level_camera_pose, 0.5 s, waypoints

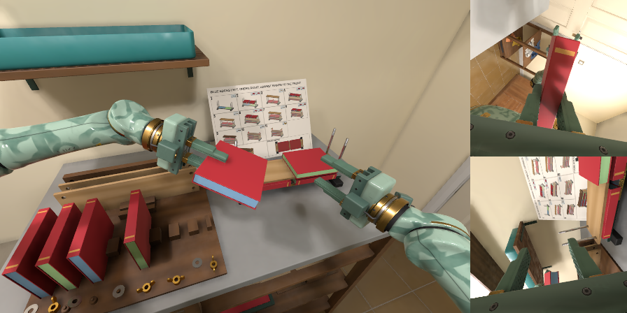R 203 303 345, -52 3 85, 1 100 -3, 57. L -32 255 316, 92 29 -28, 32 -94 9, 22. Base. Head 18 37. Camera 511, 0 60 80, 100 0 0
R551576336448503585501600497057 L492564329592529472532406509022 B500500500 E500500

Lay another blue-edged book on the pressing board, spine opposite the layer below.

R538561316416500554499600500057 L513561331586500448501400502000 E501500
